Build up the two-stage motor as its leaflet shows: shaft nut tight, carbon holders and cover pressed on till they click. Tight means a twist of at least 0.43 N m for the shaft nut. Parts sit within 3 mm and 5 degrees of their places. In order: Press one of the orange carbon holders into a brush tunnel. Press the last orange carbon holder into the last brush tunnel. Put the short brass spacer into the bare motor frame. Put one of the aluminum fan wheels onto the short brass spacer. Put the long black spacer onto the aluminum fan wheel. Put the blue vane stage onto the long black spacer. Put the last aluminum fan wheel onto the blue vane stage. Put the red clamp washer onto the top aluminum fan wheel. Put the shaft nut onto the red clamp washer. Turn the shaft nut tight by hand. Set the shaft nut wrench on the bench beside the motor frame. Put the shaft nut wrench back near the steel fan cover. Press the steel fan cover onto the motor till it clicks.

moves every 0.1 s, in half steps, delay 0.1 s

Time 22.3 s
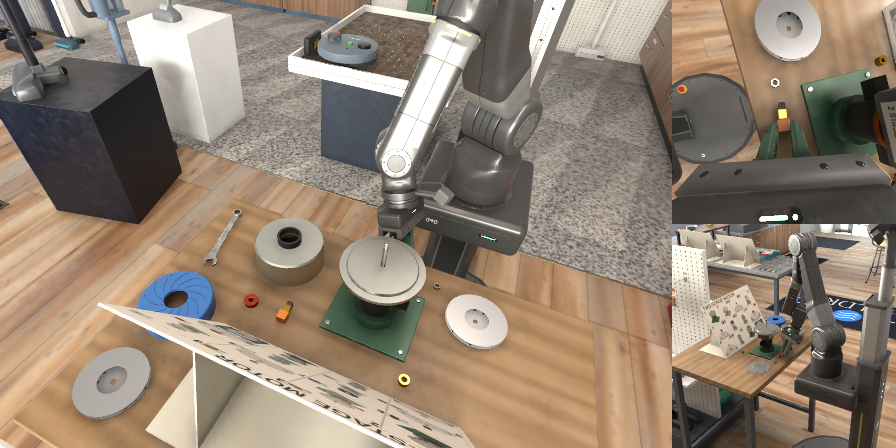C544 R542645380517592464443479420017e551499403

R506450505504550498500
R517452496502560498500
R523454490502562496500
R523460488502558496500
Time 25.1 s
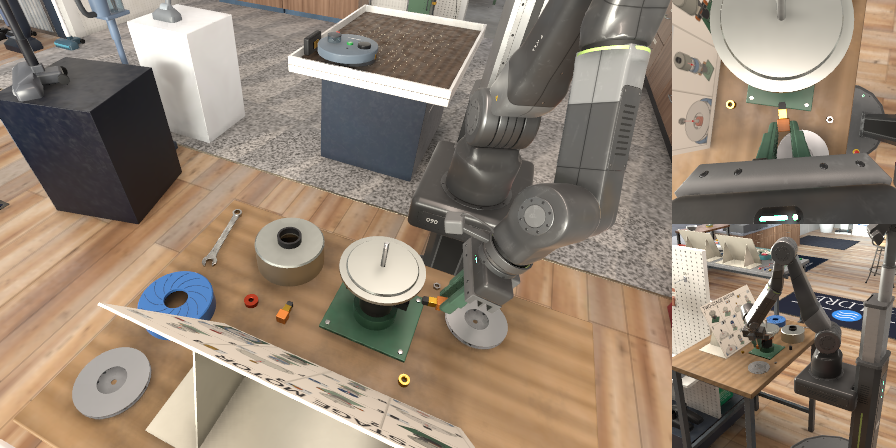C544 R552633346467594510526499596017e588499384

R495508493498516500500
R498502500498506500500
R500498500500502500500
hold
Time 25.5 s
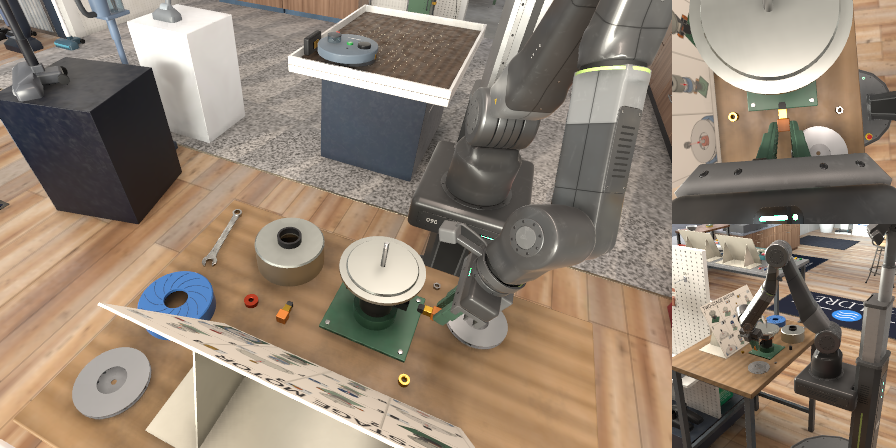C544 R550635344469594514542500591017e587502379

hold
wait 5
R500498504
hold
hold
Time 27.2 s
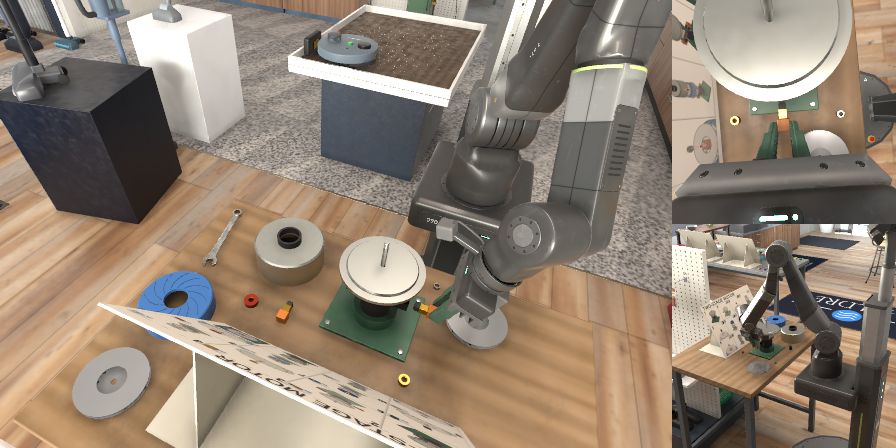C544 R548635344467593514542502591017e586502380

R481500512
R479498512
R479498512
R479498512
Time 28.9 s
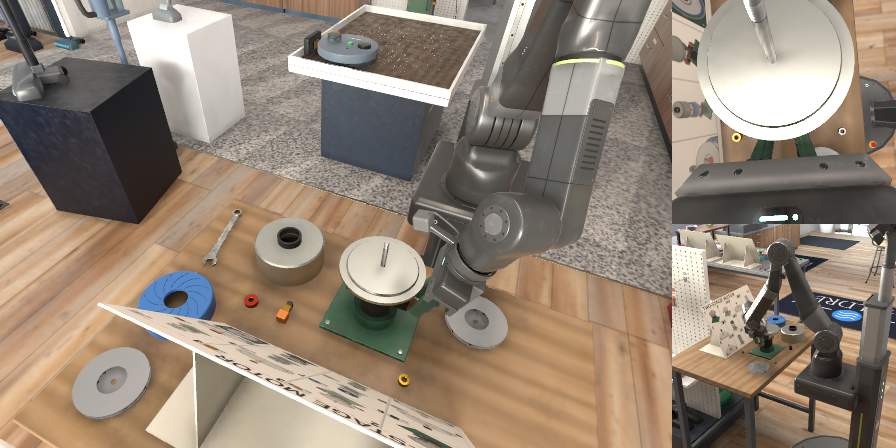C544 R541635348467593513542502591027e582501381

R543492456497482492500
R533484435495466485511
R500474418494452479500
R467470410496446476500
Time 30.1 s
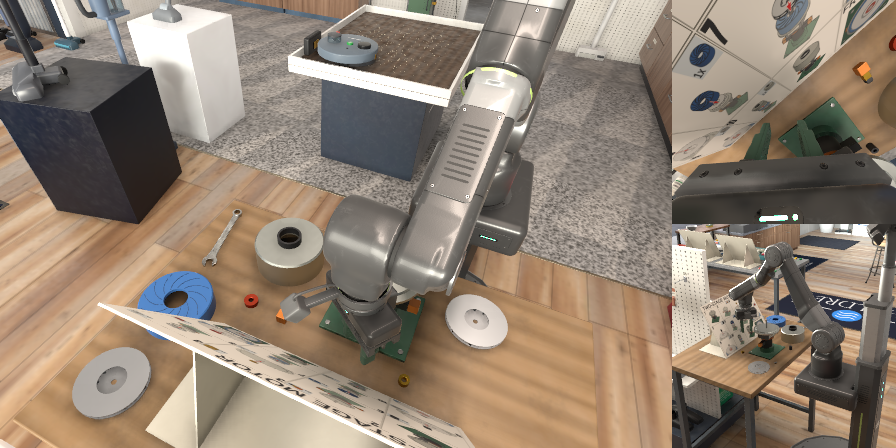C544 R512630326507600503448501586038e557511375

R403524563518442484500
R409524567520442486500
R424520559517452490500
R443514544515464493500
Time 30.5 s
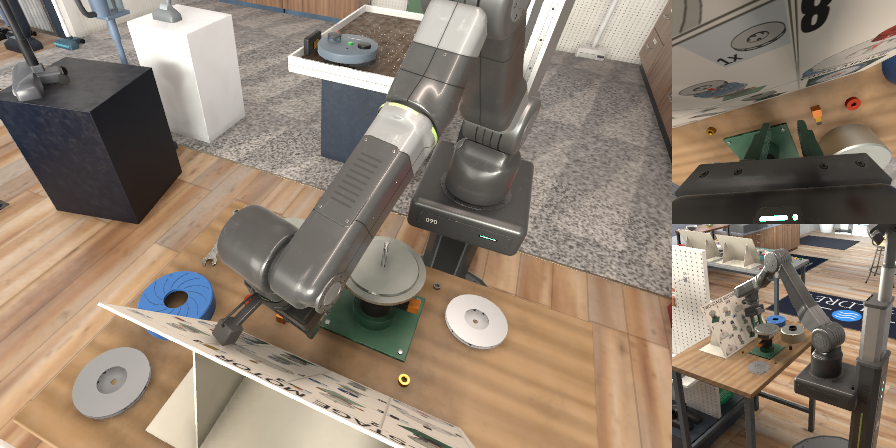C544 R491635339515597521417501556038e540523372

R467508529510476497500
R482504514506488501500
R495500506502496500500
R500498502
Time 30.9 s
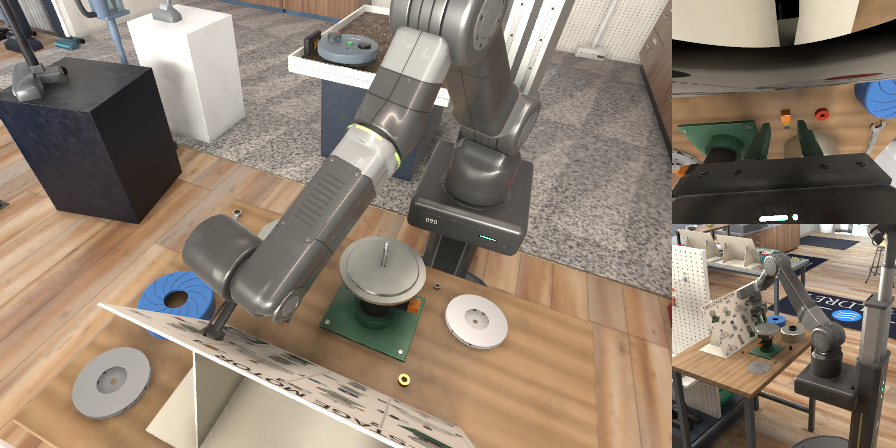C544 R482638346514594531408500540038e534528371

hold
hold
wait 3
R504498500
hold
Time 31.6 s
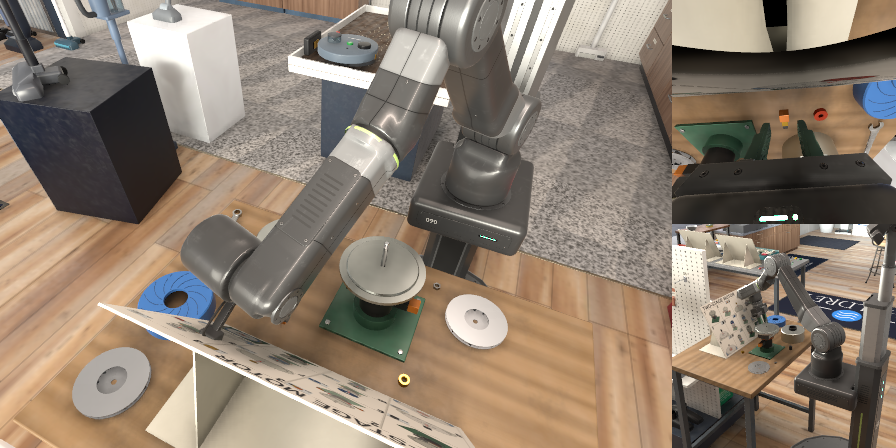C544 R481638346514594531408500539038e534528371

R504498500
hold
R502498500
R502504502
R505530513
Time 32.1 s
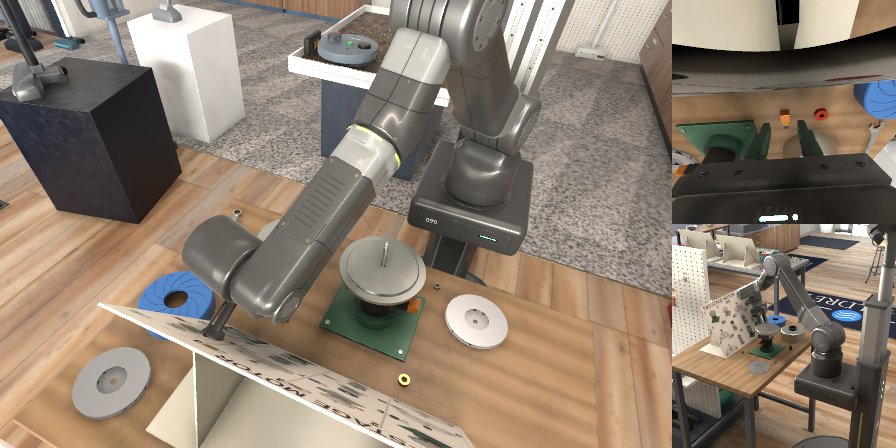C544 R482638346514594531408500539038e534528371

R510556521500502502500
R510556521
R507540515
R505522509500500500500
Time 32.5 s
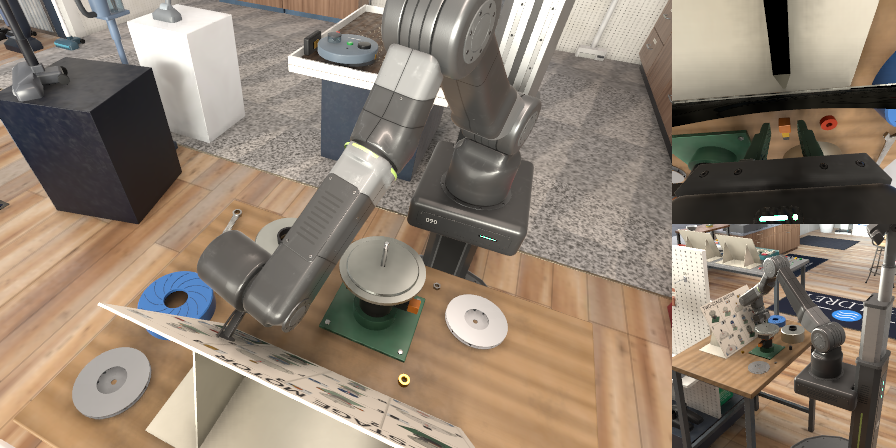C544 R483648349513594531408500540038e533531370

R504510504500500500462
R504504502
hold
hold
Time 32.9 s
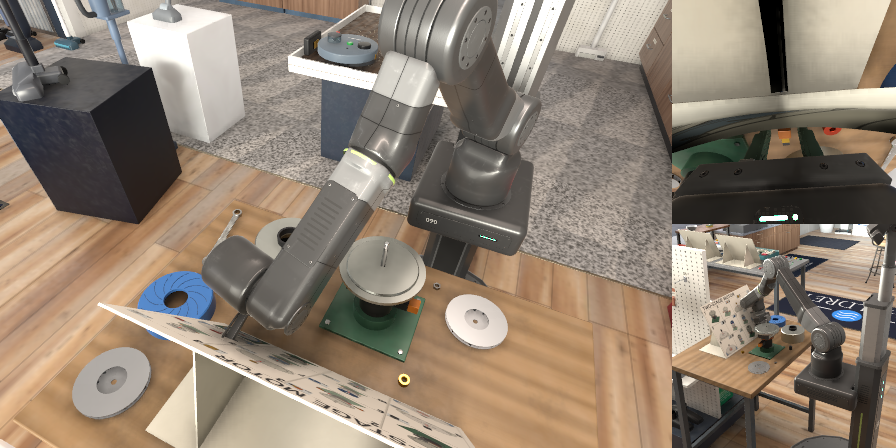C544 R483651350513594531408500540029e532532369

R502498502
hold
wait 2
R500488496
R499476494
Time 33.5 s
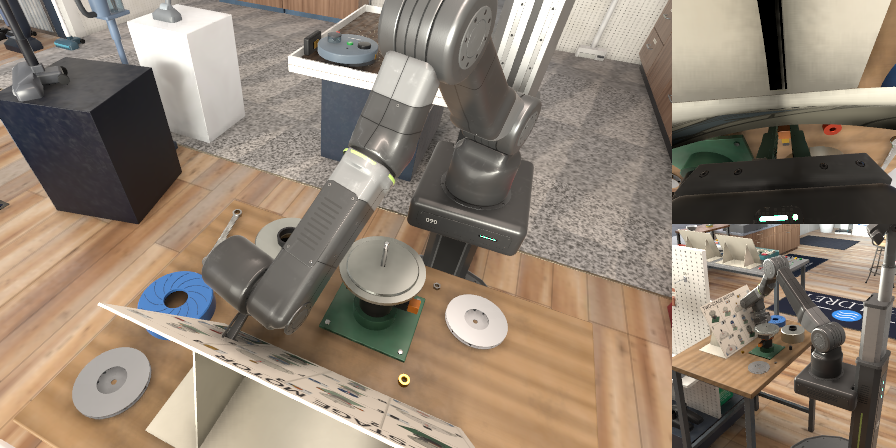C544 R483651350513594531408500540017e532532370

R497466490
R497460488500504500500
R501456490500524500500
R508456497500548500500
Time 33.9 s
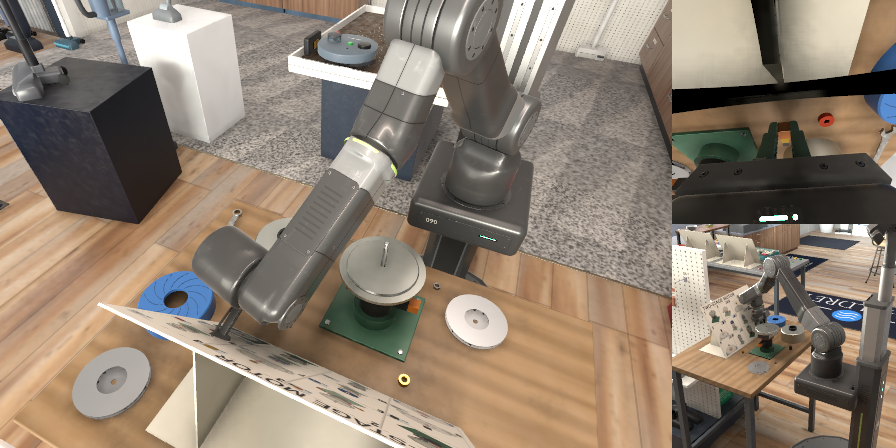C544 R482643348514594531410500543017e533530370

R519456510500566500500
R530458523500574500500
R537466534500576500500
R538476538500578498500
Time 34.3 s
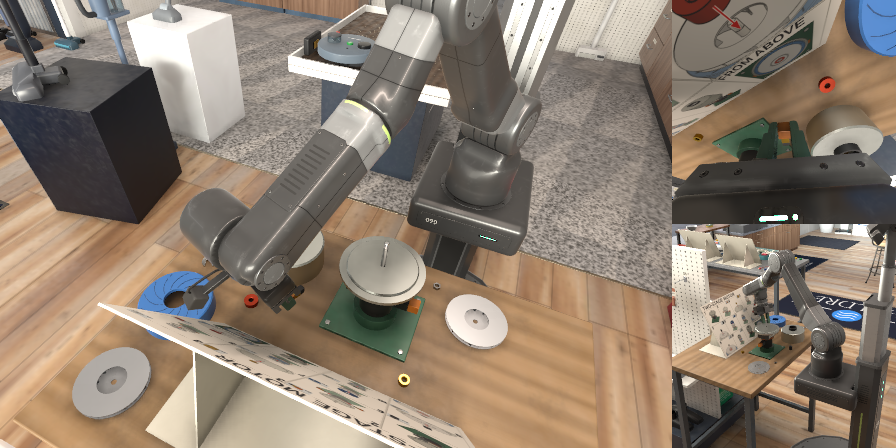C544 R487635350527594520441499581017e533524377

R540490540500578498500
R540498540500578500500
R538506540500578500500
R536512540500574500500
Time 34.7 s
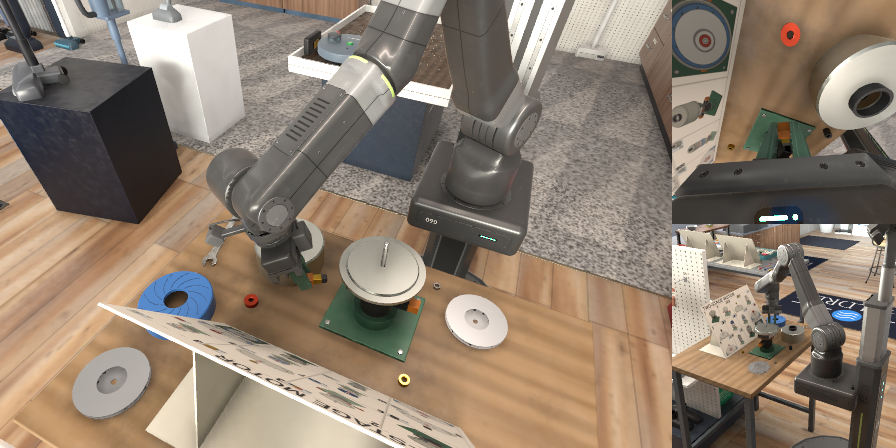C544 R495633359534594502496500600017e535515387

R529514533500562500500
R522510524500548500500
R515506516500530500500
R509504509500516500500
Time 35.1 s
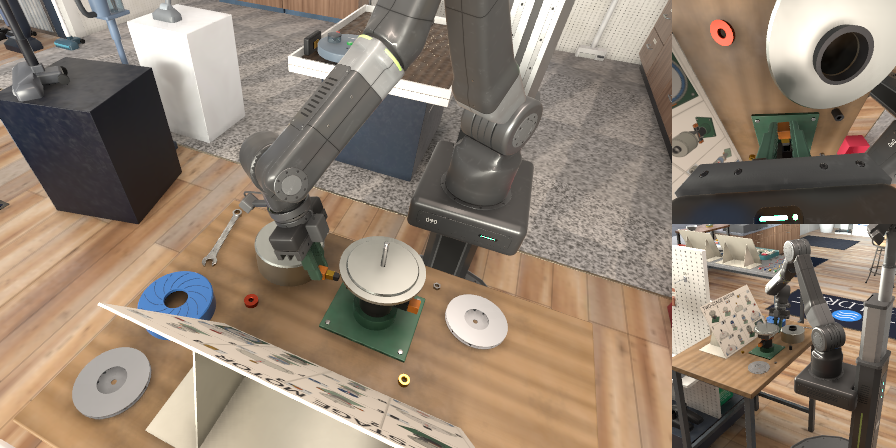C544 R500636365532594487538500593017e537510395

hold
hold
hold
hold
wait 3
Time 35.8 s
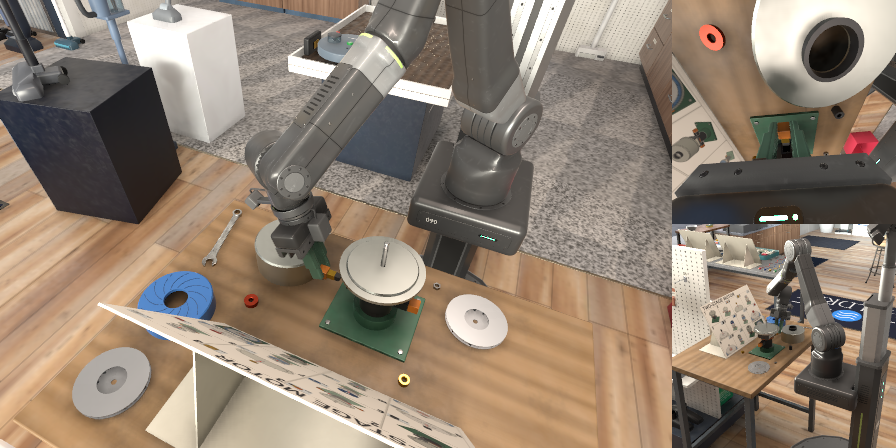C544 R501637366532594486542500591017e537509396

R513498495500500502500
R523498492
R525496490
R521498492
R519498494498500500500
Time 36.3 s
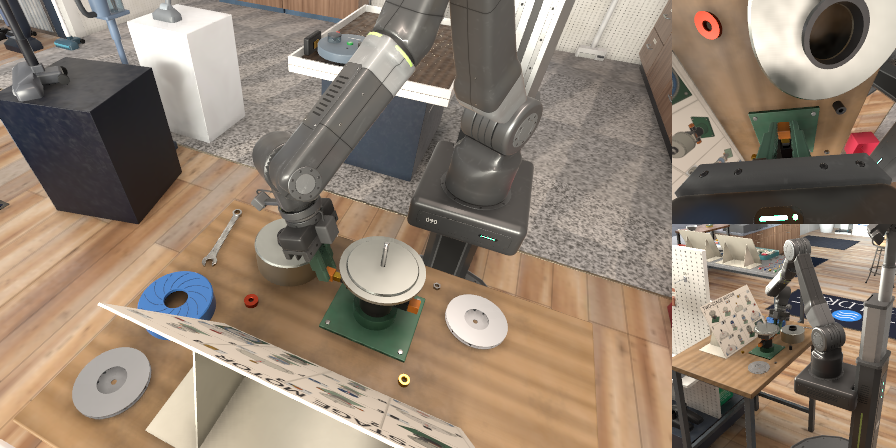C544 R504636364531594486542500591017e540508395

R519498494
R519498494
R523498492
R525498492
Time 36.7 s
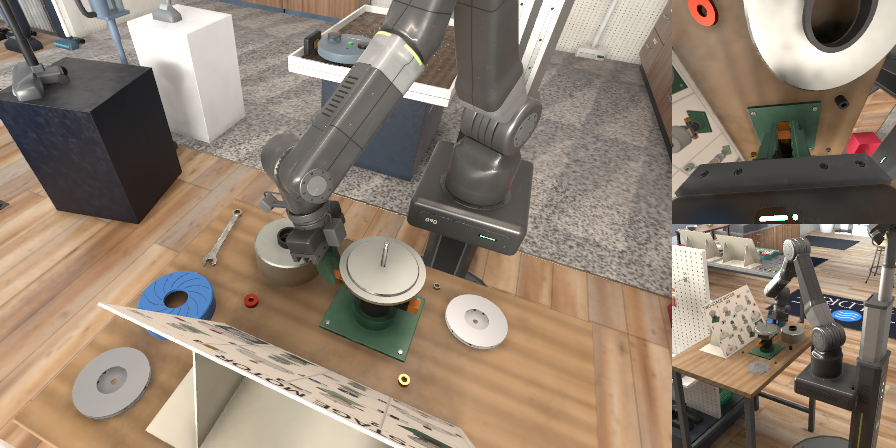C544 R507636363530594485542501591017e542507394

R523498492
R527498491
R527498491
R523498492
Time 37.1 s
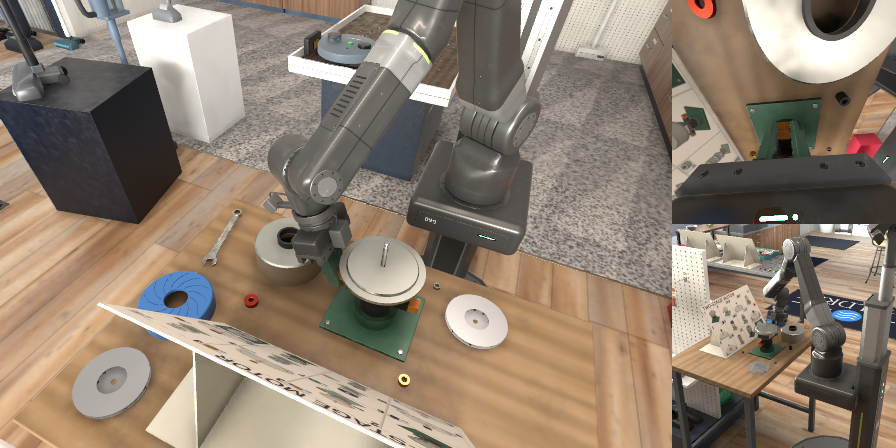C544 R509636362529595486542501591017e544506394

hold
hold
R510498499
R504498500498500496510
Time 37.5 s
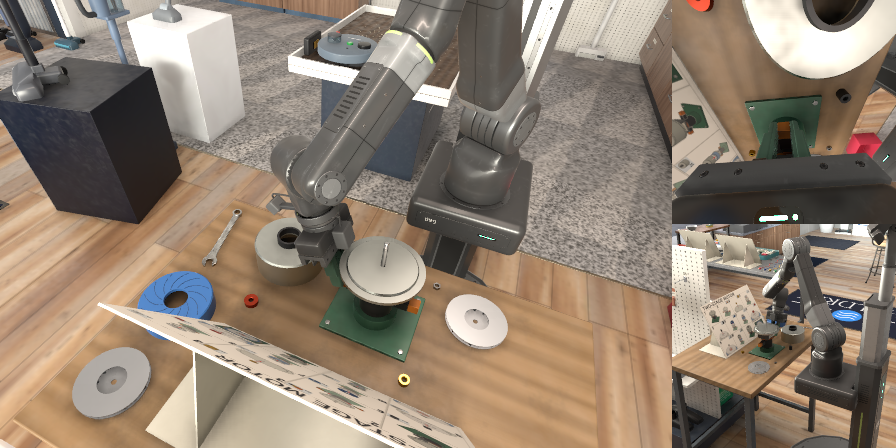C544 R510636362529595486542501591017e544506394

R502496502
hold
hold
hold
